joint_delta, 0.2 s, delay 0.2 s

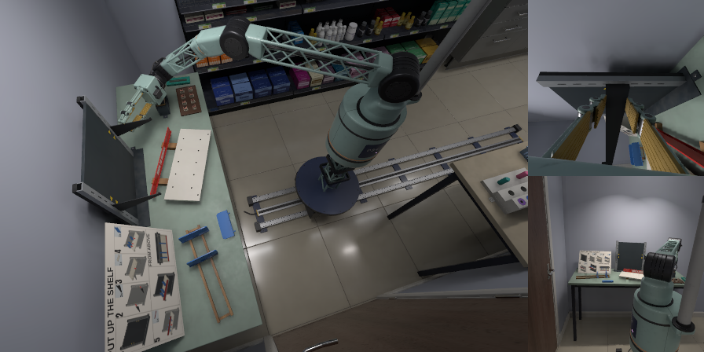R joints 121 83 44 -91 -82 151, -252 -1102 214, 79 -60 -9, 1 16 -99, 50. Torso joints 263. Base. Camera 613 -739 1121, -43 15 -89, 29 96 2

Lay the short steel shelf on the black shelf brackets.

R500500501501500499519 B500500500
